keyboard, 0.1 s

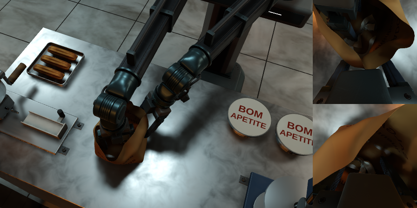R -99 829 326, 0 100 1, -97 0 -24, 75. L -24 805 380, -40 90 -16, -43 -4 90, 62. Camera 1775, 2 87 50, 100 -3 0

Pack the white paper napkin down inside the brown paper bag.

L> a1
